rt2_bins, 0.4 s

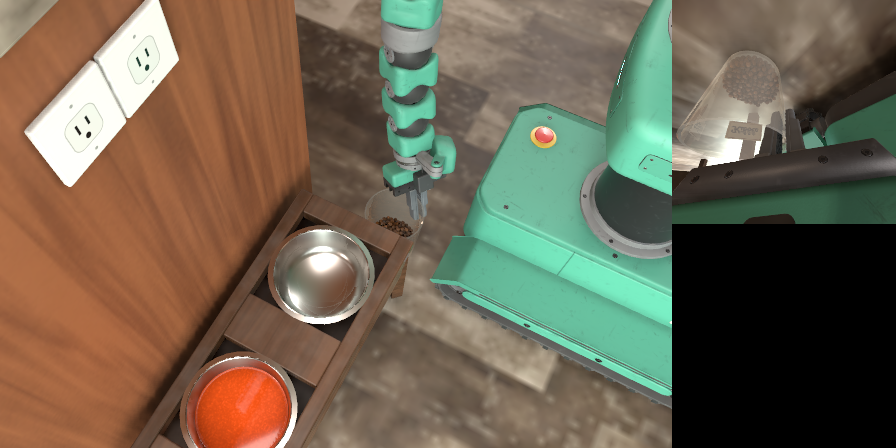R 350 118 103, -32 29 -90, -59 -81 -5, 7. Camera 193 707 1219, 23 -39 -89, -88 -48 -1

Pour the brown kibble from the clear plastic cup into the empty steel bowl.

0 128 128 135 128 128 128 242
